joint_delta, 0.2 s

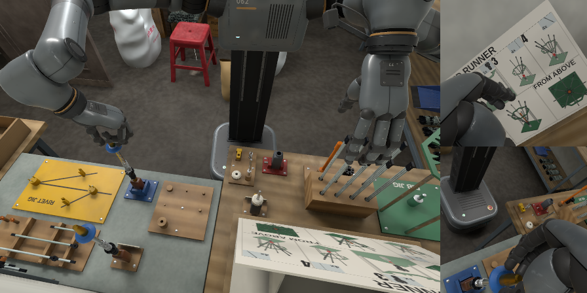R joints 73 83 -63 88 121 -95 -94, 546 -380 296, 14 -22 -97, -44 86 -26, 22, tips 17 27 123, 25 66 124, 6 66 124, -13 40 67. L joints 69 60 -39 115 63 -97 60, 590 142 429, 0 0 -100, -100 0 0, 96, tips 17 13 122, 29 -106 123, 6 -107 125, -18 -107 121. Torso joints 639. Base. Camera 887 -69 778, -58 -6 -82, -8 100 -1

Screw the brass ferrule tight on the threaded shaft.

R513463496491459400253501t500500500i500500500m500500500r500500499 L500500500500501500500500 B500500500
